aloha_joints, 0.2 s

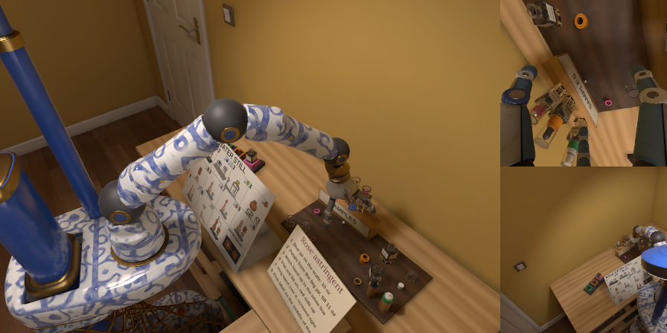R joints 9 48 8 80 -9 38 -141, 676 -41 143, 26 -1 -97, -77 60 -21, 142, tips 0 -82 147, 71 41 146, -71 41 146. Torso joints 571. Base. Camera 217 -645 978, 19 71 -68, 96 -29 -4
[0.159, 0.831, 0.143, 1.393, -0.156, 0.665, -2.461, 1.00, 0.000, -0.082, 0.147, 0.071, 0.041, 0.146, -0.071, 0.041, 0.146, 0.571, 0.000, 0.000, 0.000]

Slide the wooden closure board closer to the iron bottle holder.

[0.205, 0.929, 0.166, 1.246, -0.186, 0.763, -2.577, 1.00, 0.000, -0.083, 0.147, 0.071, 0.041, 0.146, -0.071, 0.041, 0.146, 0.571, 0.000, 0.000, 0.000]
